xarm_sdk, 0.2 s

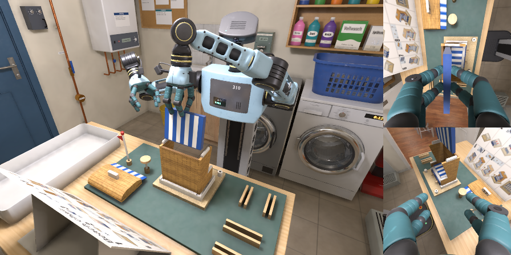R 402 -252 254, 35 66 -67, 88 -47 0, 68, tips 19 -42 131, 19 42 131, -19 42 131, -19 -42 131. L 515 -22 327, 15 0 -99, -99 0 -15, 7, tips 19 12 130, 19 -12 131, -19 -12 130, -19 12 131. Base. Camera 996 299 600, -75 -43 -50, -50 87 0
right.set_servo_cartesian([402.4, -251.6, 254.1, 180.0, -47.8, 62.2])
right.set_gripper_position(520)
right.move_thumb(18.6, -42.4, 130.8)
right.move_index(18.6, 42.1, 131.2)
right.move_middle(-18.6, 42.3, 131.1)
right.move_ring(-18.6, -42.0, 131.0)
left.set_servo_cartesian([514.7, -21.8, 326.5, -171.4, 0.0, -90.0])
left.set_gripper_position(56)
left.move_thumb(18.6, 11.8, 130.4)
left.move_index(18.6, -11.7, 131.2)
left.move_middle(-18.6, -11.9, 130.5)
left.move_ring(-18.6, 11.7, 130.6)
base.move(0.0, 0.0, 0.0)

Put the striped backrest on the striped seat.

right.set_servo_cartesian([402.3, -251.8, 254.1, 179.9, -47.8, 62.3])
right.set_gripper_position(522)
right.move_thumb(18.6, -42.6, 130.8)
right.move_index(18.6, 42.2, 131.1)
right.move_ring(-18.6, -41.7, 131.0)
left.set_servo_cartesian([514.7, -21.8, 324.0, -171.1, 0.1, -90.0])
left.set_gripper_position(0)
left.move_thumb(18.6, -9.2, 119.4)
left.move_index(18.6, 22.6, 109.5)
left.move_middle(-18.6, 20.0, 109.5)
left.move_ring(-18.6, -19.3, 111.2)
